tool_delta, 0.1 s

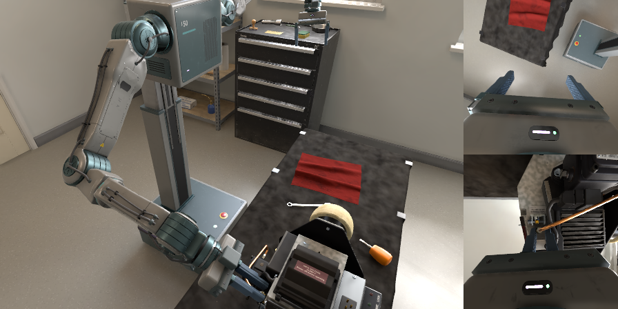R 58 581 297, 82 47 -33, 35 4 93, 17. L 342 353 1260, 5 96 -29, -96 12 24, 110. Camera 776, 0 60 80, 100 0 0

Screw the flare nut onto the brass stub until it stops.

R499501500517510466483 L500500500500500500500
